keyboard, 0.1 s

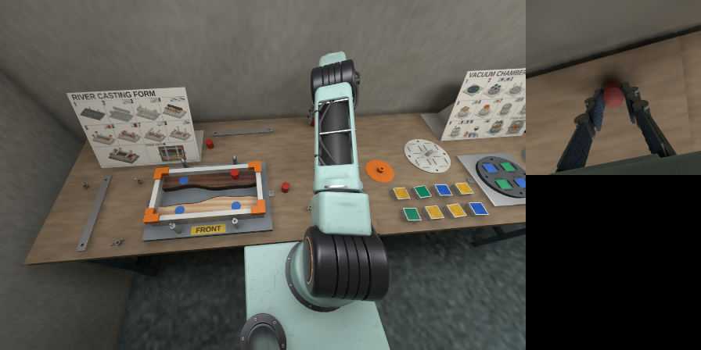R 252 676 746, -1 99 10, 100 0 9, 31. Base. Head -5 58. Camera 1552, 0 85 53, 100 0 0

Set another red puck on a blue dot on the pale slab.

> r2 x31
